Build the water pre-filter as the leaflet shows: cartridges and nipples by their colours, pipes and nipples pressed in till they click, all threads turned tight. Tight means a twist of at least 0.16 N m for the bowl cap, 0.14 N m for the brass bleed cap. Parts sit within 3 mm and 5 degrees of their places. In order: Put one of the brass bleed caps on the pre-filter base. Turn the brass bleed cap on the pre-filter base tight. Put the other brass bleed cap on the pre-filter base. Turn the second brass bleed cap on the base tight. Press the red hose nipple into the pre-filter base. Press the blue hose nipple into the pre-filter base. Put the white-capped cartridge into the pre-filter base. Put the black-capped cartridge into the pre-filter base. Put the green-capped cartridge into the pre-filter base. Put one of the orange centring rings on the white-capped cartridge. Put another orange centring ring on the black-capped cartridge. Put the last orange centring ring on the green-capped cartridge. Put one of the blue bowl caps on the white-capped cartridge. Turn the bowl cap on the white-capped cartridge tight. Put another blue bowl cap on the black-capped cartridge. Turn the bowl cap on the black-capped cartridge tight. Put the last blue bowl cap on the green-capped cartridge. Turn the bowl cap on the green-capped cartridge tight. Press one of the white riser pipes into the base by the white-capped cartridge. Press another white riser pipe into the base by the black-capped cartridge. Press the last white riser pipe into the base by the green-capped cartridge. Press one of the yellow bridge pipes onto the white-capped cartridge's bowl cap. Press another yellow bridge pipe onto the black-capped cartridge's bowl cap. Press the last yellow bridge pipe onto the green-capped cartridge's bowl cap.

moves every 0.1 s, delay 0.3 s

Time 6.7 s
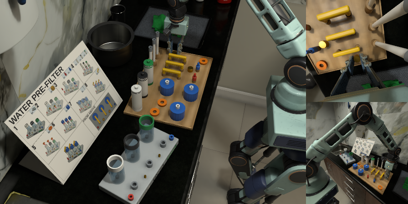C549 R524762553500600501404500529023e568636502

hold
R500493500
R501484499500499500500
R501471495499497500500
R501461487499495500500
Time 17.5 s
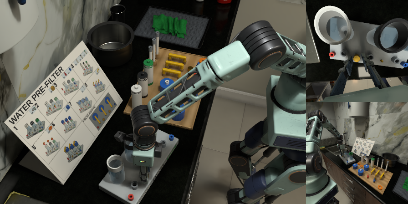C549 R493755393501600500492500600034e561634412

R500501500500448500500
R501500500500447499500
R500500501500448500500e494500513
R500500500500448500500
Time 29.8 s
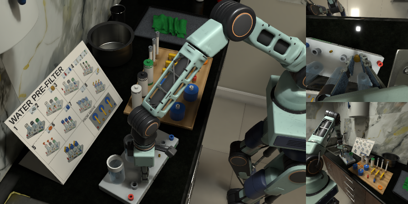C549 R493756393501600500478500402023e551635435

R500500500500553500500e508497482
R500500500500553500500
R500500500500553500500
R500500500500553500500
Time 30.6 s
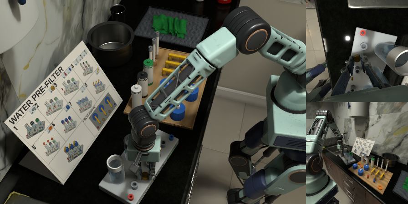C549 R493756393501600499404501527023e557633422

R501499500501553500500e509502481
R501499500501553500500
R501499500500553500500
R501499500500552500500
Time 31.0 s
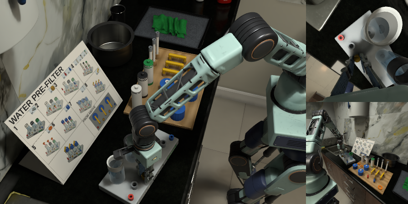C549 R493756393501600500454501589023e560633415

R501499500501552500500
R501499500501554500500
R501499500500553500500e508507482
R501499499500553500500
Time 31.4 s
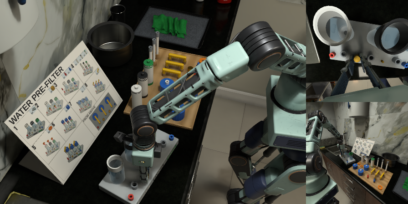C549 R493756393501600500532500595023e563635408

R501499499501554500500
R501499499500554500500
R501499499500553500500
R501499499500552500500
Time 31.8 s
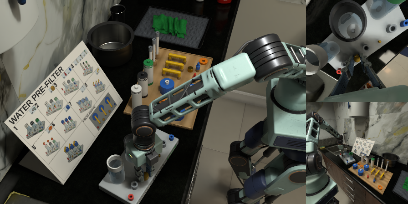C549 R493756393501600500591500541023e566638401

R501499499500553500500
R501499499500554500500
R501499499500552500500e507512484
R501499499500539500500
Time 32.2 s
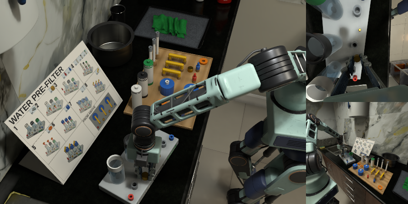C549 R493756393501600499593499462023e569641395

R501499499500526500500
R501499499500513500500
R501499499500504500500
hold
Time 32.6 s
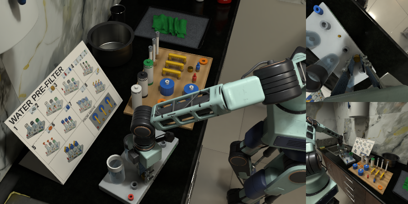C549 R493756393501600500554499416023e571645390

hold
R501499499500500500511
hold
hold
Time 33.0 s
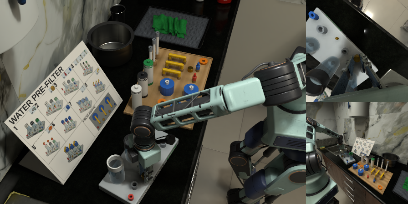C549 R493756393501600500551499414023e571646390

hold
R500496500
R500490500
R503482504500498500504
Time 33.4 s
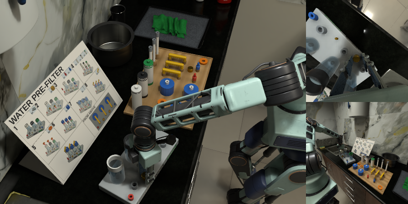C549 R493756393500600500551499414034e571646390

R509476511500493500500
R518477522500486500500
R530488536501477499500
R538496545501470499500
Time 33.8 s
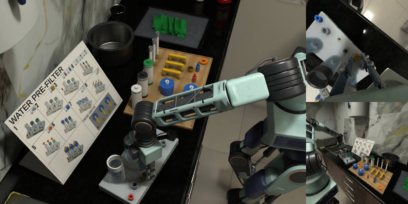C549 R495749395500600499555499417034e574640392

R541498549500467499500
R540498552500466499500
R537499555501465499500e511471536
R534498558501465499500e509475537
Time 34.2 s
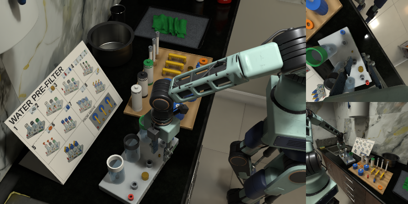C549 R511745413500600500584500446038e581624403

R530498559501465499500
R526498561501464499500
R522498563501464499500
R518498564501464499500
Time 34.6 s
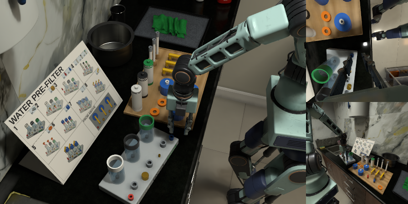C549 R526744438500600500600500497038e586612421

R514499566501464499500
R510499566501464500500
R506498566501465500500
R502498566501465499500e484506529
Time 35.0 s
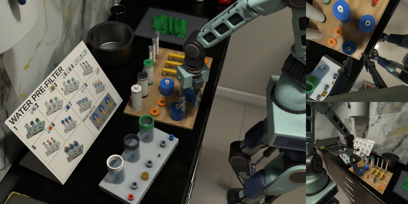C549 R534743466500600500587500550038e585608439

R499498566501466499500e481509529
R500502566501469499500
R504507565501474500500
R507514559501482500500
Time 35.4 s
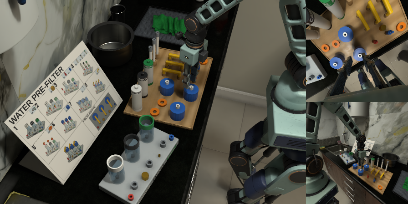C549 R535743495500600500549500587038e579609453

R510519549501492500500
R511519536501497500500
R508514522
R504507511
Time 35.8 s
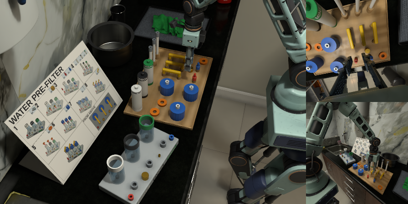C549 R538748521500600499524501597038e572616469

R501502504
hold
hold
hold
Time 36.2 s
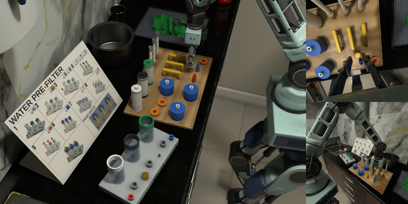C549 R540752527500600500523500597038e570619475

R501505500
R502510500
R501517500
R500520501
R500518501
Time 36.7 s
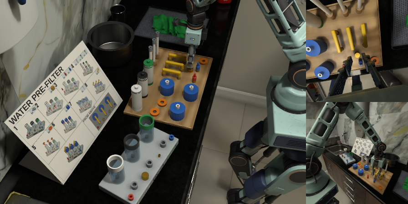C549 R540754527500600500523500597038e569620475

R500512500
R501506499
hold
hold
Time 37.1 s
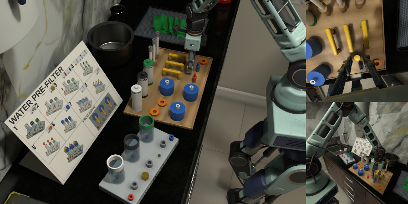C549 R540761528500600500523500597038e566623479

R499499501500501500462
hold
R500500500
hold
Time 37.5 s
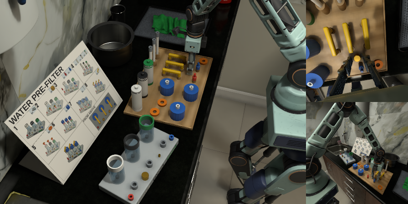C549 R541762527500600500523500597038e566623479

hold
hold
hold
hold
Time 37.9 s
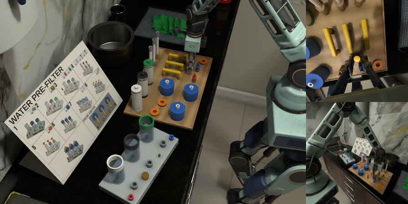C549 R540762528500600500524500597024e566623479

R500493500e501497495
R500484499500499500500e505492490
R499470494500495500500e514484485
R499459487500489500500e523477480
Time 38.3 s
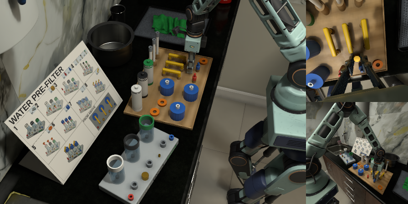C549 R541762528500600500524500597024e566623478

R498460472500475500500e529474475
R496469456500462499500
R494483448500455499500
R493495444499451499500
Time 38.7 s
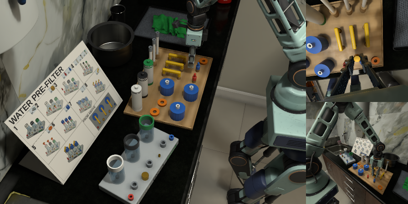C549 R540747523499600501510500599024e575613469

R493501444499450499500
R493501444499451500500
R491501445499452500500
R489501446499451500500
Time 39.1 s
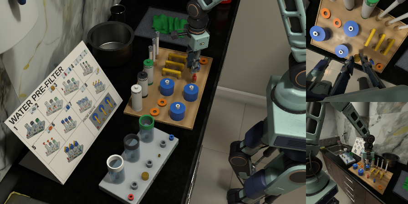C549 R538741500500600501443499582024e586607461

R487501447499451500500
R485501447500452500500
R482501447500452500500
R480501447499451500500
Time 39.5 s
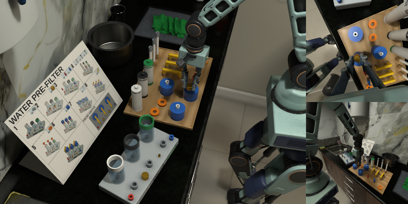C549 R534742476500600500402500521024e588605457

R479501450499451500500
R478501450499451500500e483508490
R475500450499451500500
R473501450499451500500
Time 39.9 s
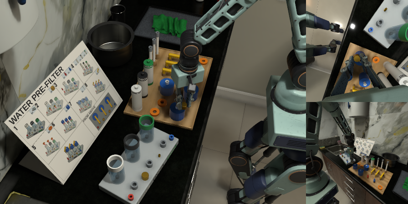C549 R526742453500600500414500448024e584607453

R472501451499452500500
R473502452500453500500
R478506459500459501500
R482511468499467501500e475518500
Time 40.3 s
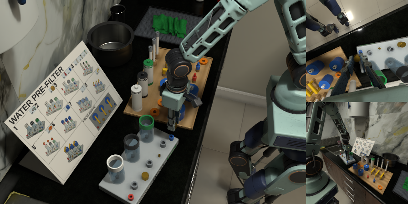C549 R515743431501600500474500404024e573613449

R489514481499480500500e479516507
R495514494499493500500e486512509
R499509499e493506507
R500503500500500501500
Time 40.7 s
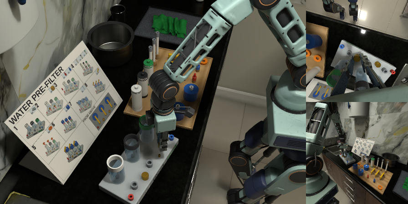C549 R506746414501600500530500405024e562621448

hold
R501499501500500500500
hold
R500501501
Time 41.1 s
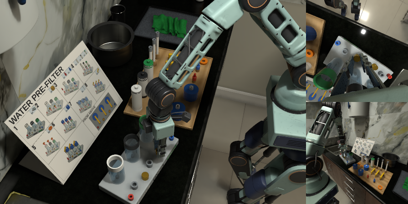C549 R505749413501600500533500406024e561622450

R500505500
R501508500e494505504
R501509500e493506506
R500509500e494506504
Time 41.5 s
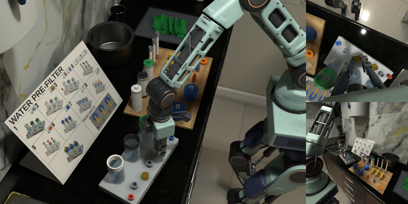C549 R505749413501600500533499406024e560622450

R500508500
R500507500
hold
hold
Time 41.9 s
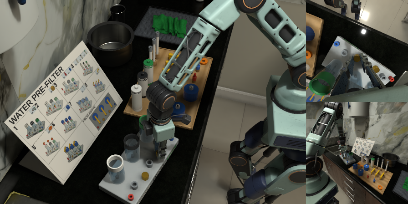C549 R505754413501600500533500406024e558625452

R500502500500518500500
R500502500500537500500
R500502500500547500500
R500501500500551500500
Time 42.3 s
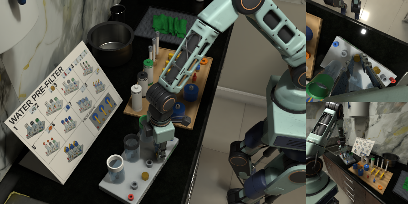C549 R505754413501600500530499405024e558625451

R500501500500553500500
R500501500500553500500
R500501500500553500500
R500501500500553500500e506498480
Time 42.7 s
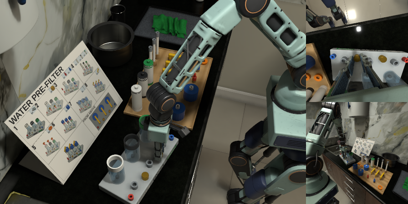C549 R505755413501600499459500409024e560623445

R500501500500553500500
R500501500500553500500
R500501500500553499500
R500501500500552500500
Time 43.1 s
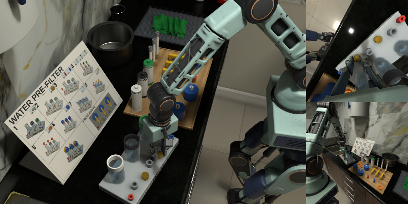C549 R505755413501600499406500466024e562622437

R500501500500552500500
R500501500500553499500
R500501500500553500500e506502480
R500500500500552500500
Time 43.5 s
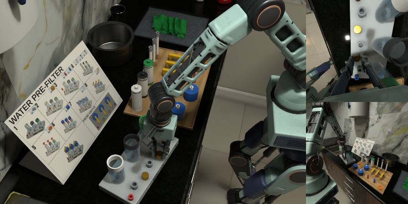C549 R505755413500600499410501544024e565622430

R500500500500552499500
R500500500500552499500
R500500500500552500500
R501500500500552500500
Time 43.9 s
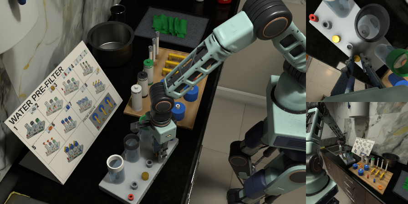C549 R505755413501600499470501595024e567623422

R501500500500552500500
R501500500500553500500
R501500500500553500500e506508479
R501500500500553500500
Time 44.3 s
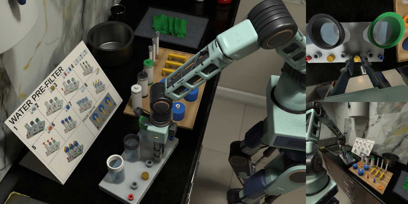C549 R505755413501600499547500588024e569625415

R501500500501553500500
R501500500501553500500
R501500500500552500500
R501500500500553500500
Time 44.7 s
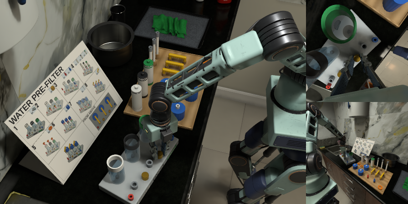C549 R505755414501600499596499526024e572628407

R501499500501552500500
R501499500500551499500
R501499500500548500500e505513482
R501499500501541500500
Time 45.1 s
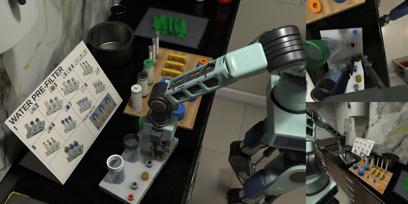C549 R505755414500600499586499449024e574632399

R501499500500524499500
hold
R501499500500501500500
hold
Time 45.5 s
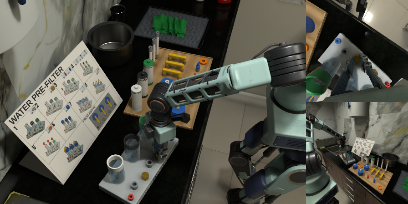C549 R505755414501600499537499407024e575637394

hold
R500500500500500500500
hold
hold
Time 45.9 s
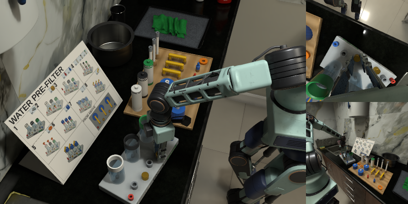C549 R505755414500600499533499406024e576637394

hold
R500500500500500500510
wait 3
R500500500500498500500
R501500500500485500500
